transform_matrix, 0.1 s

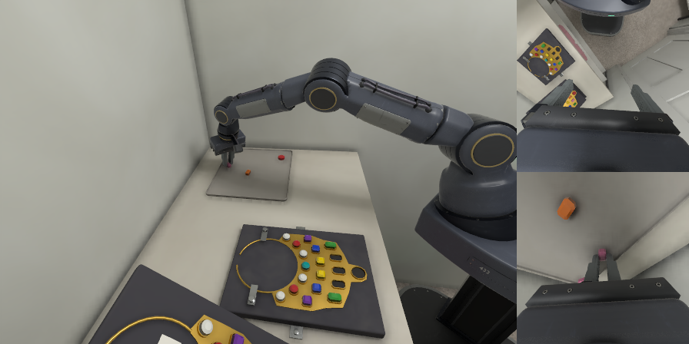R 321 -813 25, -5 -29 -96, 99 -16 0, 13. L 376 30 467, 0 0 -100, 0 100 0, 110. Base. Camera 722 -117 518, -50 -65 -57, -77 64 -5
right matrix: 0.155 0.987 -0.048 0.321 0.944 -0.162 -0.286 -0.813 -0.290 -0.001 -0.957 0.025; gripper: 0.013
left matrix: -1.000 0.000 -0.002 0.376 0.000 1.000 0.001 0.030 0.002 0.001 -1.000 0.467; gripper: 0.110
base: 0.000 0.000 0.000

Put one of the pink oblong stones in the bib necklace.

right matrix: 0.147 0.988 -0.046 0.321 0.946 -0.154 -0.286 -0.805 -0.290 -0.002 -0.957 0.041; gripper: 0.000
left matrix: -1.000 0.000 -0.001 0.376 0.000 1.000 0.000 0.030 0.001 0.000 -1.000 0.467
